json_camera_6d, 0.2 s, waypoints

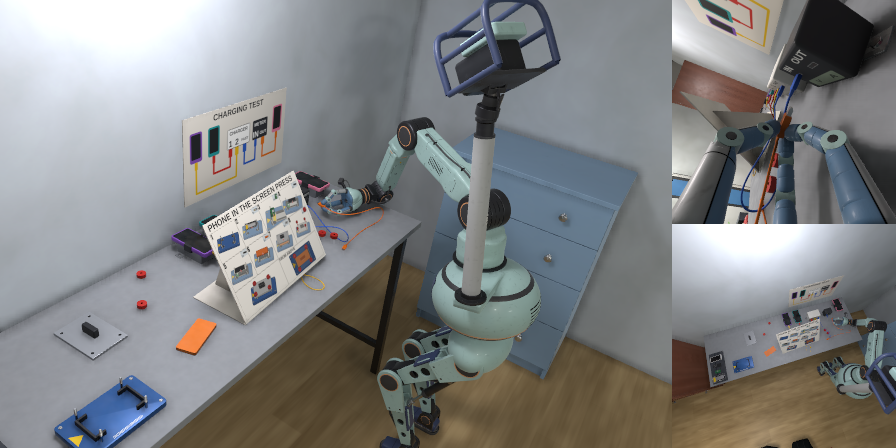R -41 -67 2095, -86 23 -44, 0 88 47, 4, tips 0 -12 147, 5 6 144, -7 7 145. Base. Camera 1072, 11 -85 -51
{"arm": {"position": [-0.041, -0.067, 2.095], "rotation": [-0.502, -0.405, 0.764, -0.002, 0.884, 0.468], "gripper": 0.004, "thumb": [0.000, -0.012, 0.147], "index": [0.005, 0.006, 0.144], "middle": [-0.007, 0.007, 0.145]}, "base": [0.000, 0.000, 0.000]}

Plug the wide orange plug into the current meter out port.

{"arm": {"position": [-0.041, -0.067, 2.095], "rotation": [-0.502, -0.405, 0.764, -0.002, 0.884, 0.468], "gripper": 0.000, "thumb": [0.000, 0.002, 0.139], "index": [-0.005, -0.003, 0.137], "middle": [0.006, -0.003, 0.136]}, "base": [0.000, 0.000, 0.000]}
